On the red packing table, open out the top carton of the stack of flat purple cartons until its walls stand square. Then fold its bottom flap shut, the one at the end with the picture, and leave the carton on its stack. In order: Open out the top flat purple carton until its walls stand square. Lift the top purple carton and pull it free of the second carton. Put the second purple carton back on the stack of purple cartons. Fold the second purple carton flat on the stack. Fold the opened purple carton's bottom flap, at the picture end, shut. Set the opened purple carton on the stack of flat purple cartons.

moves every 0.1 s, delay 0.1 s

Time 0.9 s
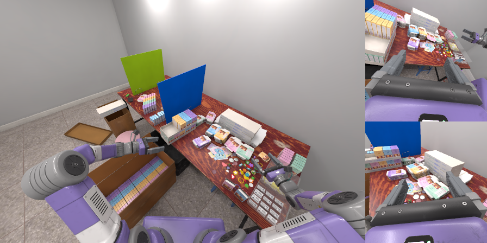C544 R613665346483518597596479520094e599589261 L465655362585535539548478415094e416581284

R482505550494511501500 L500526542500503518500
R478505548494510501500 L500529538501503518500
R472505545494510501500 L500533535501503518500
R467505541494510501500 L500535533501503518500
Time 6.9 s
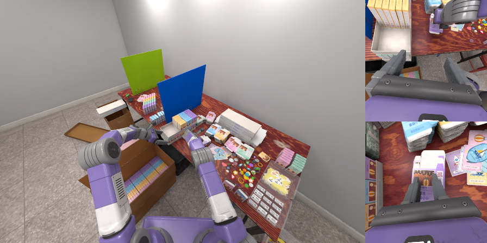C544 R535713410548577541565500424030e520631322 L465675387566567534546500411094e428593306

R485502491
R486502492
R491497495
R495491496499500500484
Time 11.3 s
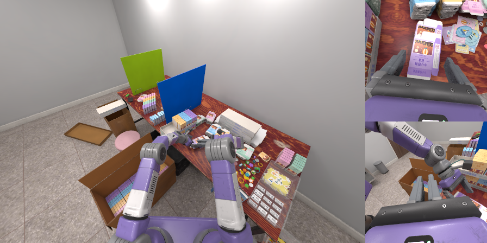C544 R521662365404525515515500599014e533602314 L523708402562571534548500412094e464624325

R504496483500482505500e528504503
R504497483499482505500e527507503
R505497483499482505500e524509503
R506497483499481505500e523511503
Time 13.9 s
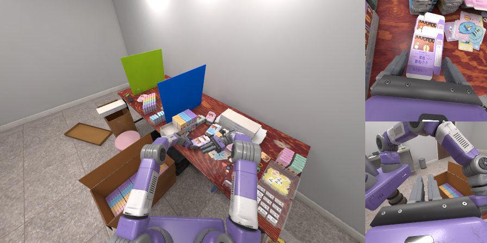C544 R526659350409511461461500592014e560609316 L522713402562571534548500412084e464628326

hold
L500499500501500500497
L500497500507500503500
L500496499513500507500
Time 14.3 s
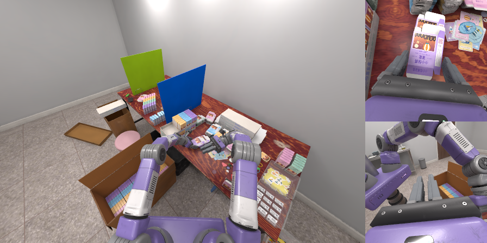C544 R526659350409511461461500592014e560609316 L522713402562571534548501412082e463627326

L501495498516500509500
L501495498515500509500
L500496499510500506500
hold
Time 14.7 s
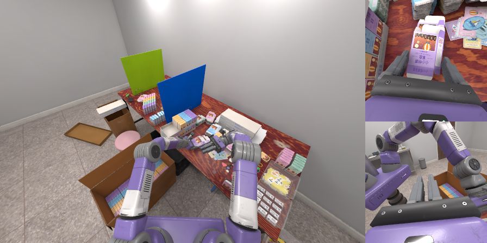C544 R526659350409511461461500592014e560609316 L523711401554569549546524415080e456624325

hold
hold
L500500500499500499490
L500500500500500499490
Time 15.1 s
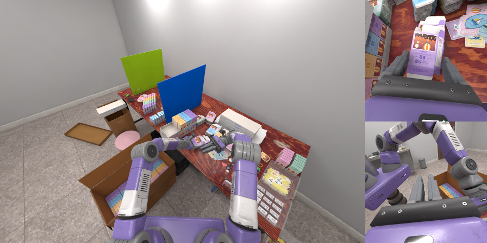C544 R526659350409511461461500592014e560609316 L522711401553568551546528416080e454624326

L500500500500500500490
hold
L500499501500500500495
hold
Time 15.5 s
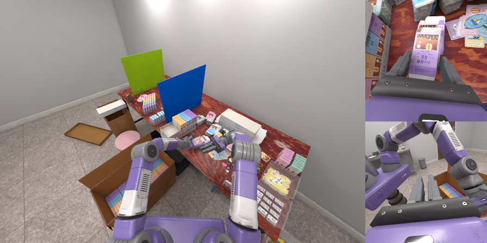C544 R526659350409511461461500592014e560609316 L523711401553568551546528415070e454624326

L500500500
hold
hold
L500500500500500500512
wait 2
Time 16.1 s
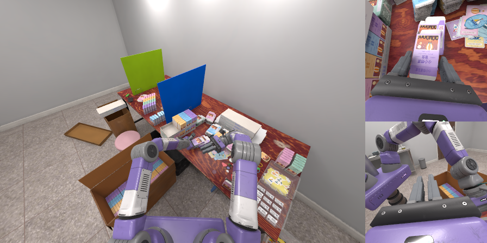C544 R526659350409511461461500592014e560609316 L523710401553568551546528415067e454625326

hold
hold
hold
hold
L501502501494500497500
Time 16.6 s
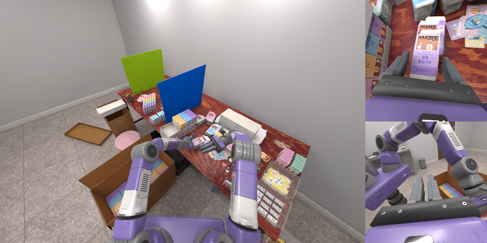C544 R526659350409511461461500592014e560609316 L523710401553568551546528415079e454625326

L503502503488500493500
L508501506485500491500
L511503507484500492500
L509503504489500495500
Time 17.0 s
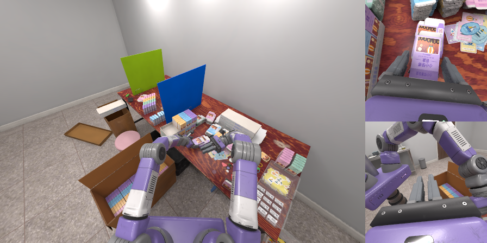C544 R526659350409511461461500592014e560609316 L525711403560570539548508412079e464625325

L504501501495500498500
hold
L499500500500500500479
L500501500
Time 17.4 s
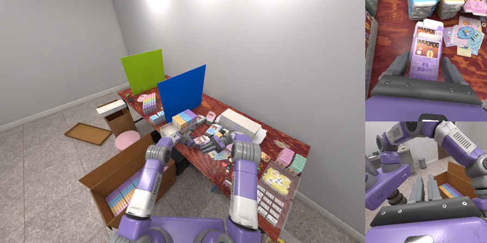C544 R526659350409511461461500592014e560609316 L526712404562571533547500412079e469629325

hold
hold
hold
hold
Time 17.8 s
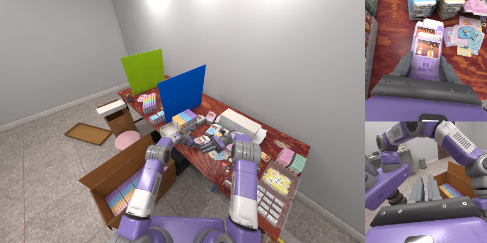C544 R526659350409511461461500592014e560609316 L526712404562571534548500412063e469629325

hold
hold
L500500500500500500492
hold
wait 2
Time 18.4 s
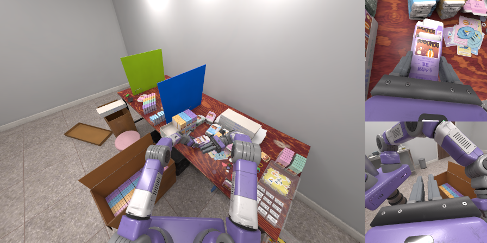C544 R526659350409511461461500592014e560609316 L526712404562571534548500412063e469629325

L500500500500500500504
L500496500
L500490500
L496481498
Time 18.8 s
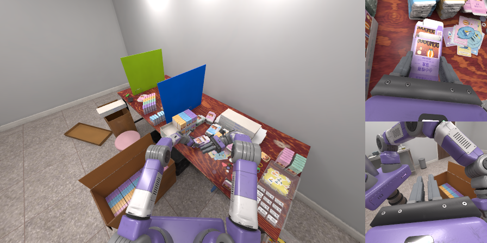C544 R526659350409511461461500592014e560609316 L526711404562571534548500412063e469629325

L489471494
L483465491
L482464490
L481464486
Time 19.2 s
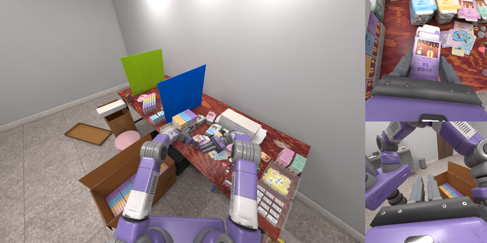C544 R526659350409511461461500592014e560609316 L522700402562571534548500412063e465617323

L480462480500501500500
L478461474500502500500
L475463470
L473467468499502500500
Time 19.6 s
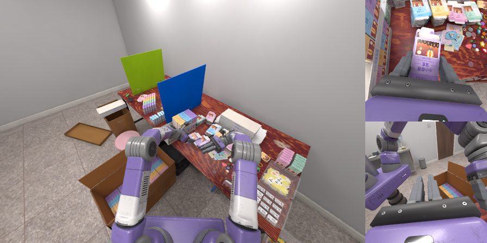C544 R526659350409511461461500592014e560609316 L514684394563570534547501412063e457600316

L471471466
L470476465499502500500
L469479463
R492501500 L468482462500502500500
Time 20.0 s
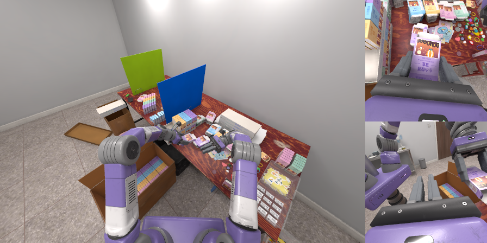C544 R526659350409511461461500592014e560609316 L501671379563570532545500411063e446585303

R477502501499500502500e500498498 L467486461500502500500
R465502501e503499499 L466489460499502500500
R462502502499500502500e503501500 L465492460499502500500
R463502502499500503500e497502501 L465495459
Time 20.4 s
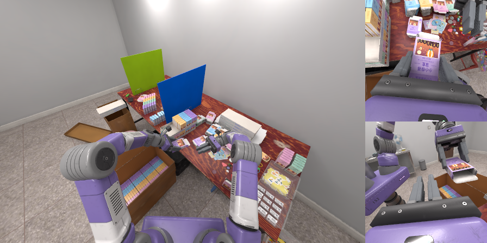C544 R517660350409508461460500592014e560609315 L488665363564570531543500410063e435576289

R462502501499500503500e492503503 L466498459499502500500
R462502501499501502500e486502504 L466500459
R463502502499501502500 L465502460
R463502502499500503500 L473503468500501500500
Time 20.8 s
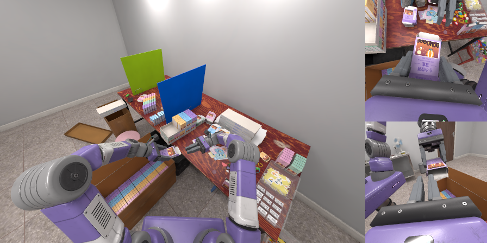C544 R501661351408504460460500592014e557610317 L473663345565570529541500409063e428570274

R462502502499500503500 L486502485
R471502502
R487501501
R498500500
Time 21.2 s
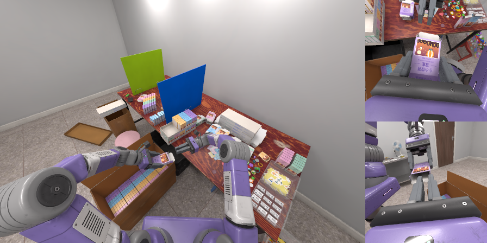C544 R486662352408501460460500592014e550612319 L466663337565570528540500408063e425569267

hold
L500500500
hold
hold
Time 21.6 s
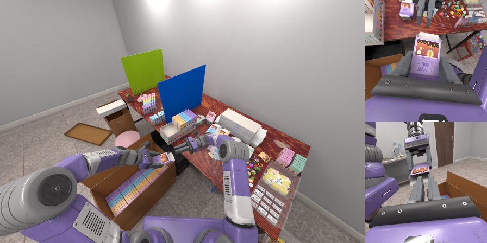C544 R485661352408501461461500592014e550612319 L466663337565570528540500408063e425569267

hold
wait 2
R494500498
R488500495
R486500494501499501500
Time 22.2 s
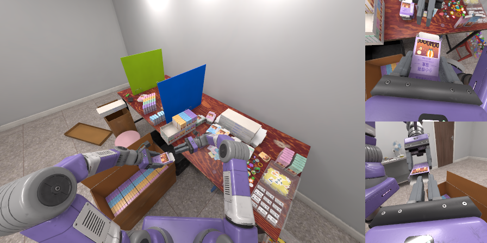C544 R485662351408501461461500592014e549612319 L466663337565570528540500408063e425569267

R487500495
R489500496501500500500
R492500497
R495500497
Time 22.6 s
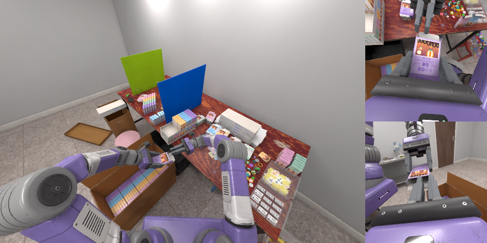C544 R479662349408501460460499592014e547611319 L466663337565570528540500408063e425569267

R497500499
R498500501
R498500503
R497500503
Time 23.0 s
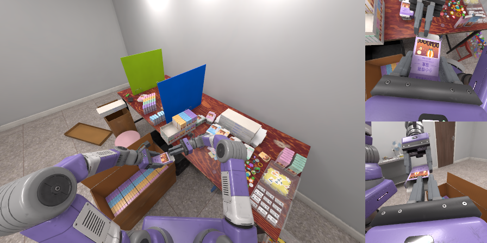C544 R477662349408501460460499592014e546611319 L466663337565570528540500408063e425569267

R497500503
R498500502500504500500
R499500500500509500500
R500500499500511500500
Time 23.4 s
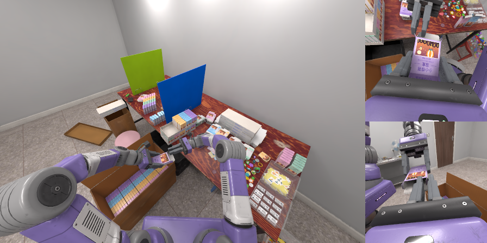C544 R476662350407501462462499593014e546611319 L466663337565570528540500408063e425569267

R499500500500510500500
R499500501500510500500
R499500500500511500500
R499499499500511500500e504487493
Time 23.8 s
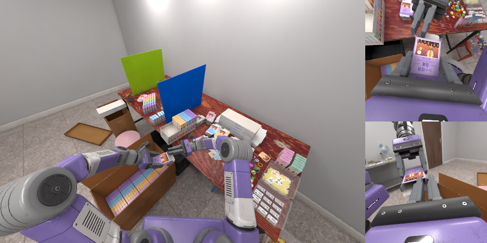C544 R476662350403501477477499597014e550606316 L466663337565570528540500408063e425569267

R499500499500510500500
hold
hold
hold
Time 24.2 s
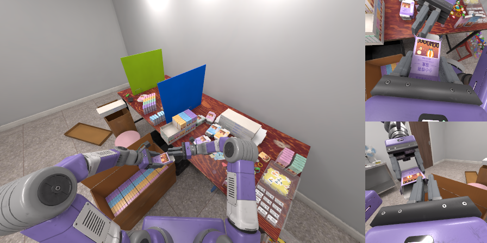C544 R476662350400501490490499600014e551602314 L466664337565570528540500408063e425569268

R500500500500500500486
hold
hold
hold
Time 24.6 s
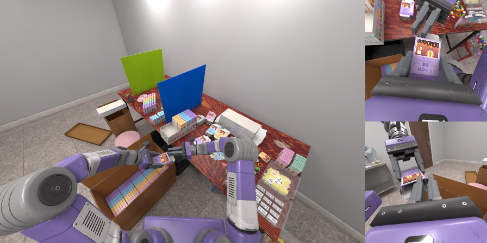C544 R476662350400501490490499600007e551602314 L466664337565570528540500408063e425569267

hold
hold
hold
hold
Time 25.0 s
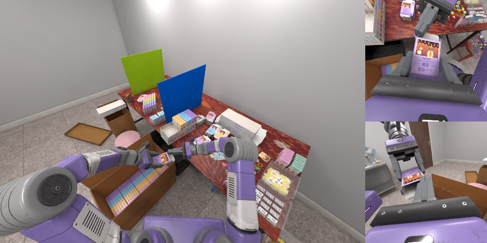C544 R476662350401501490490499599000e551602314 L466664337565570529541500409062e425569267

hold
hold
hold
hold
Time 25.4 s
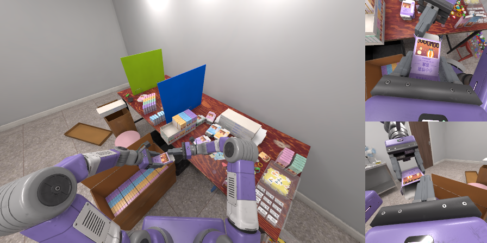C544 R476662350401501490490499599000e551602314 L466664337565570529541500409062e425569267

hold
L500500499499501499518
hold
hold
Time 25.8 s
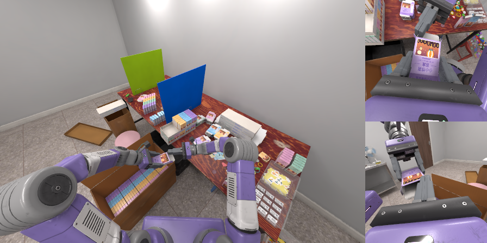C544 R476662350401501490490499599000e551602314 L466664337565570528540500408063e425569268

L500500500
hold
hold
L498498500501500499500
L493492498503499497500
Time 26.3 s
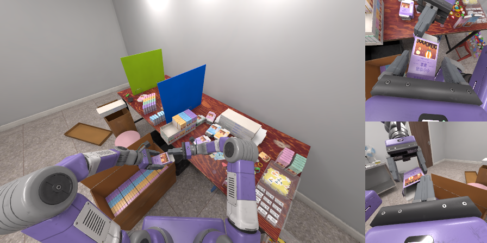C544 R476662350400501490490499600000e551602314 L466664337566570528540499408080e425569268

L487486495504499495500
L485483494504500493500
L484485495505500492460
L479492496505500490460
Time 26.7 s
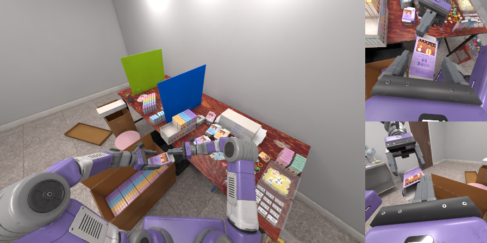C544 R476662350400501490490499600000e551602314 L461659336570564532540501409080e424569263

L475499497506500488460
L473502498506500487460
L475504499506501487460
L480509503505501488462
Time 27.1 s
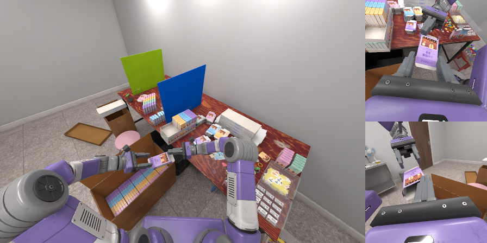C544 R476662350400501490490499600000e551602314 L450657334581546537541502409041e419573269

L485515507505500489500
L488517509505500490500
L490517509504500490500
L498517510504498489500
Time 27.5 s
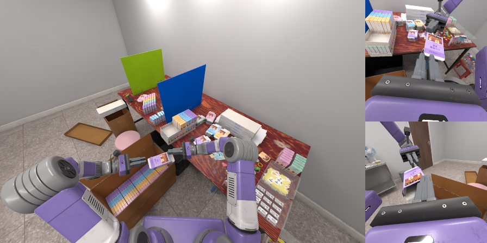C544 R476662350400501490490499600000e551602313 L444662336586532539540502409006e414580279

L505516510504496490500
L505509506
L502503501501499499500
hold
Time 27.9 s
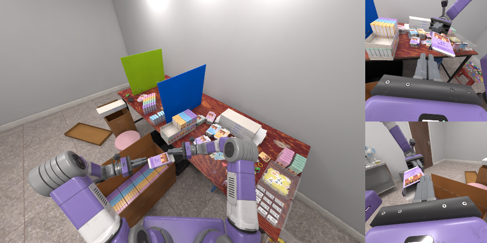C544 R476662350400501490490499600000e551602313 L444668340588518543544501410006e409589288

L500500500
hold
hold
hold
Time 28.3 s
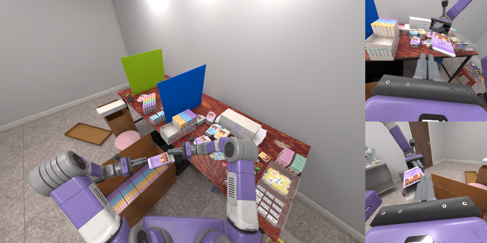C544 R476662350400501490490499600000e551602314 L444668340588519543544502410006e409589288

L503499504500502499500
L506499508500504499500
L507499510499505499500
L507498509500505500500
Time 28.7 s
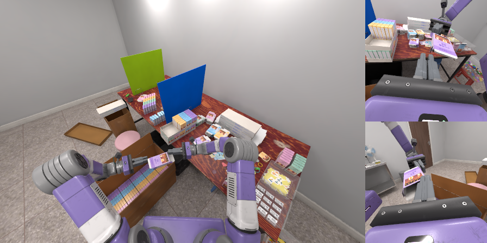C544 R476662350400501490490499600000e551602314 L446668342590518540540501409006e410590290

L507499507500503500500
L506500504
L504500502
L503500501
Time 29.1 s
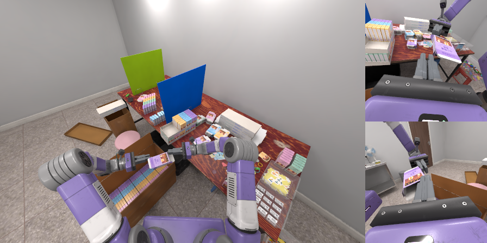C544 R476662350400501490490499600000e551602314 L448668345591518537537501407006e411591292

L503500501
L503500501
L503500501e504500503
L502500501
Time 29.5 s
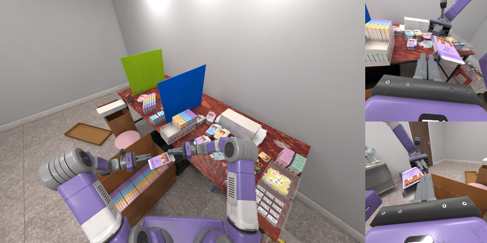C544 R476662350400501490490499600000e551602314 L450667345591518537537501407006e411591292

L502500501
hold
hold
L498500499
L497500498500501500500
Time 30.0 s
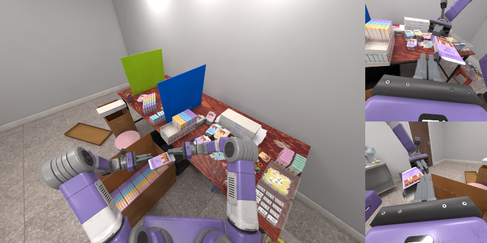C544 R476662350400501490490499600000e551602314 L450667345591518537537501407006e412590293

L498500498500508500500
L501500499500516500500
L503500500500519500500
L503500499500519500500
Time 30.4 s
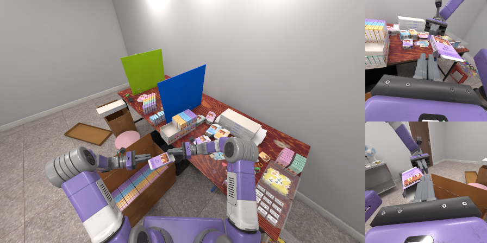C544 R476662350400501490490499600000e551602314 L450667345595518526526501403006e412593296

L502500498500519500500
L502500498501519500500
L502500499501520500500
L501500499500520501500
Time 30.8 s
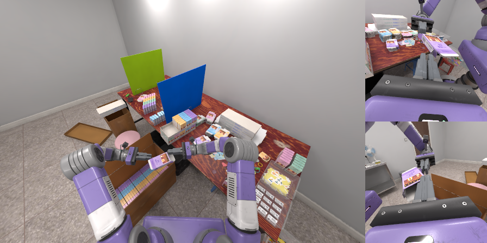C544 R476662350400501490490499600000e551602314 L450667344598518498498502400006e414599302

L500501499500519501500
L500501499500519500500
L501500499500519500500
L501500499500518500500e504518511
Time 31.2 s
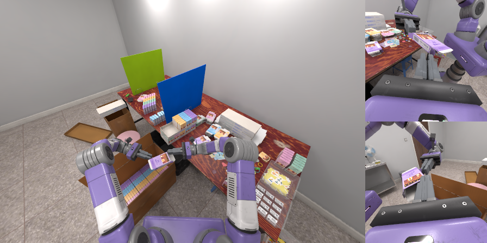C544 R476662350400501490490499600000e551602314 L451667344593519470469502405006e417607309

L501500498500511500500
L501500498
L503500498
L504500498
